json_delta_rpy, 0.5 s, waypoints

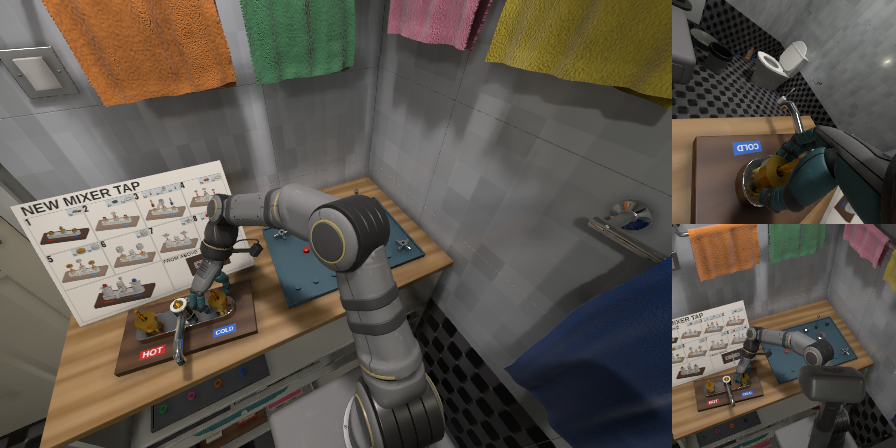R 426 223 73, 0 0 -100, -47 88 0, 41, tips 13 13 105, 20 66 106, 6 66 106. Base. Camera 13 122 624, 65 -32 -69, -45 -90 0

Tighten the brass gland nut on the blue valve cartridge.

{"arm": {"position": {"x": -0.3, "y": -0.2, "z": -0.4}, "rotation": {"roll": -0.1, "pitch": 0.0, "yaw": -11.9}, "grip": 0.25, "thumb": {"thumb_x": 0.0, "thumb_y": 5.0, "thumb_z": 0.0}, "index": {"index_x": 0.0, "index_y": -7.0, "index_z": 0.0}, "middle": {"middle_x": 0.0, "middle_y": -7.1, "middle_z": 0.0}}, "base": {"forward": 0.0, "left": 0.1, "turn_left": 0.0}}
